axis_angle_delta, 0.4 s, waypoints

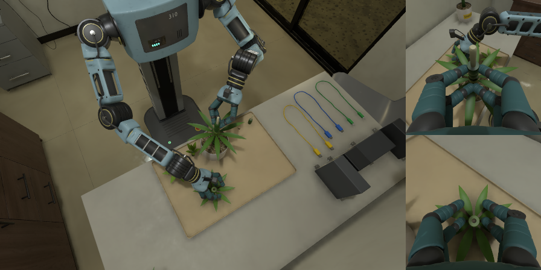R 675 -87 46, 50 45 -74, 67 -75 0, 30, tips 19 -23 131, 19 23 131, -19 23 131, -19 -23 131. L 498 15 232, 42 -63 -65, -85 -53 -3, 12, tips 19 14 129, 19 -15 130, -19 -4 127, -19 5 127. Base. Camera 777 -221 908, -36 22 -91, 50 87 1

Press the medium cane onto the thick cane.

right position: 0.2 -0.1 -0.1; rotation: 0.61 -0.18 -0.77 0.2; gripper: 3.0; thumb: 0.0 0.0 -0.1; index: 0.0 0.1 0.0; middle: 0.0 0.1 0.0; ring: 0.0 0.0 0.0
left position: 0.1 0.0 -0.3; rotation: 0.65 0.76 -0.05 1.3; gripper: 0.0; thumb: -0.1 -3.2 -2.0; index: 0.0 4.6 -3.7; middle: 0.0 3.5 -3.1; ring: 0.0 -3.5 -3.1
base: 0.0 0.0 0.0
